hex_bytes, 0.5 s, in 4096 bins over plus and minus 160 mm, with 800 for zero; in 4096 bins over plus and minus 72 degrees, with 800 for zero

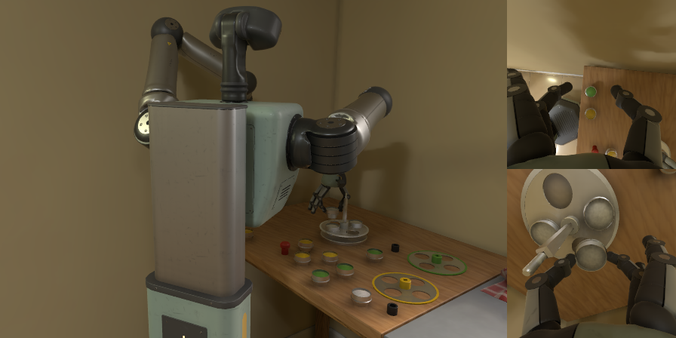R 299 481 1490, -1 100 0, -98 -1 -18, 44, tips 0 -33 145, 23 81 144, 0 29 147, -23 78 145. L -109 284 1524, -29 87 40, 81 0 59, 59, tips 0 40 145, 23 -101 131, 0 -38 147, -23 -102 129. Base. Camera 582, 0 22 98, 100 -1 0

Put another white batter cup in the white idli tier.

7BD741817800800800C408008008008007CC81880080080080080080080080080080080080086C800800800800800800800800800800800800800800800
